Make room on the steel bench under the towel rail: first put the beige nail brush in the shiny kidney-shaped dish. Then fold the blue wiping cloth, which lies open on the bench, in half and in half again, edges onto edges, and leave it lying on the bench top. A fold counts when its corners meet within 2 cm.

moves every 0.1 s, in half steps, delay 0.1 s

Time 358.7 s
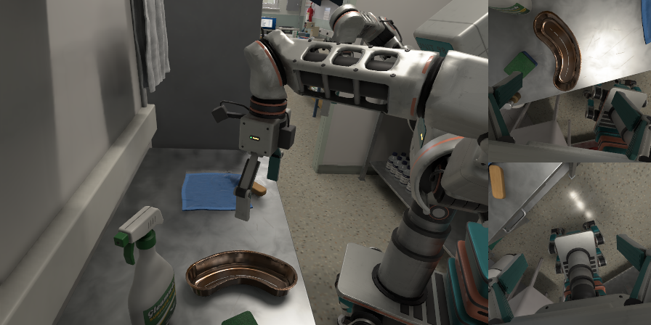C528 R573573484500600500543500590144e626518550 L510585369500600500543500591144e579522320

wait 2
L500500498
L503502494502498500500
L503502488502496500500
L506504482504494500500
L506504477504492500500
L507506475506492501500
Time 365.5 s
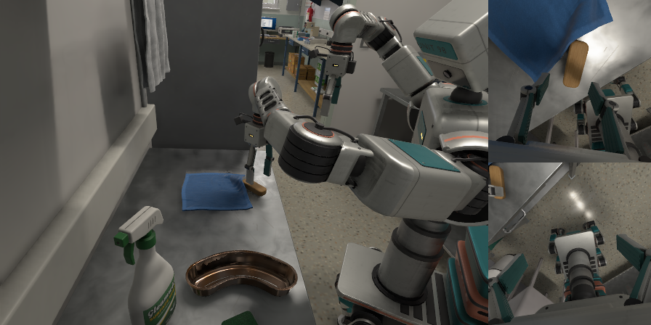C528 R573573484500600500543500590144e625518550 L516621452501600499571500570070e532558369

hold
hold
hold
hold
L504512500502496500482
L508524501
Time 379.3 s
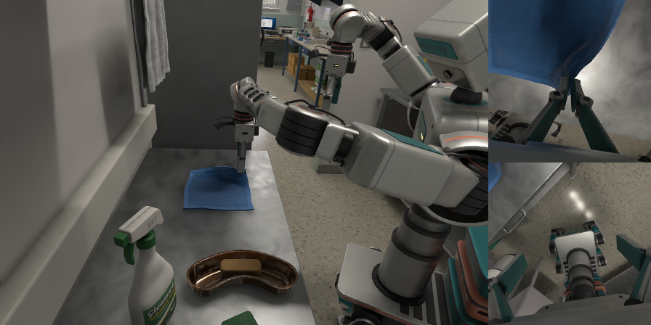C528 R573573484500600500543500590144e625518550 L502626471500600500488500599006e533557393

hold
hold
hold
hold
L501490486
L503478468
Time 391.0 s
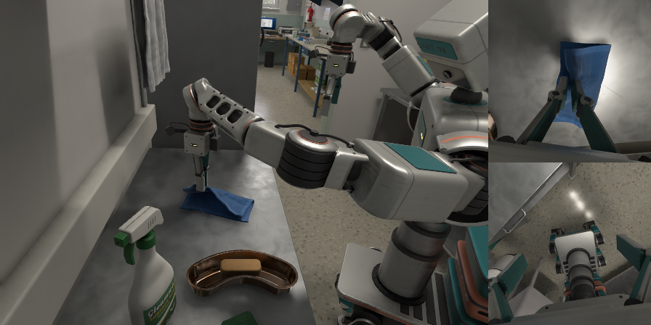C528 R573573484500600500543500590144e625518550 L473620431500600500528500596008e531563370

L499526494500500498500
L499538490
L497542488
L497544488
L497542490
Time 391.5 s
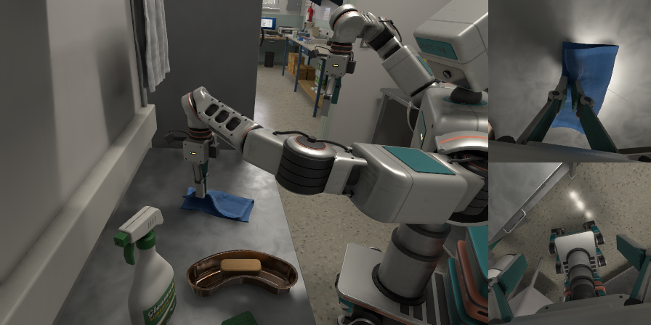C528 R573573484500600500543500590144e625518550 L473626430501600500528500596008e531565369

L499540492e501516488
L499534494e501510490
L498522496
hold
hold
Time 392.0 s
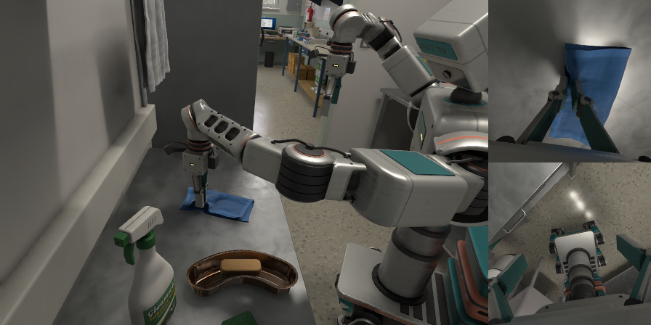C528 R573573484500600500543500590144e625518550 L473633428501600500528500596008e530569368

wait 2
L502500500502500500521
L502496500502500502540
L500480496502500502540
L503460492500500502538
L522448484500498500500
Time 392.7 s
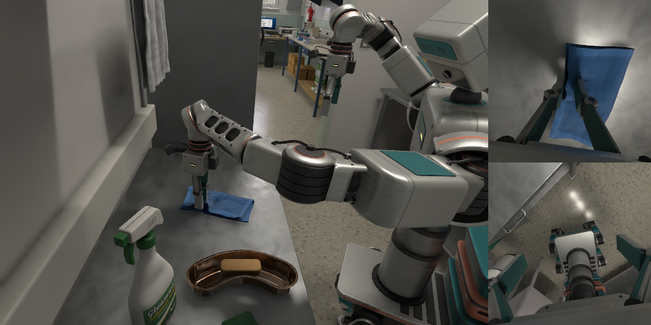C528 R573573484500600500543500590144e625518550 L473632428500600500528500596029e531568366

L547446474500496500500
L576462461500494498500
L595478453500494498500
L603498452500494498500
L601508456500494498500
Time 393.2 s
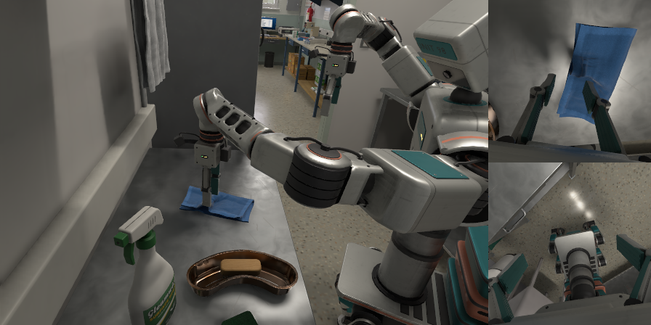C528 R573573484500600500543500590144e625518550 L485623422499600501525500597050e535563350

L581516470
L560518482
L535516493
hold
hold
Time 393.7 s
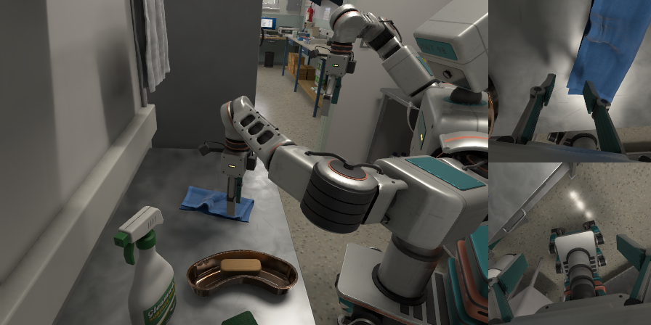C528 R573573484500600500543500590144e625518550 L498625417499600501522499597050e539563342

hold
L500500500
hold
L500500500500514500495
L500500500500536500500
L500500500500568500490
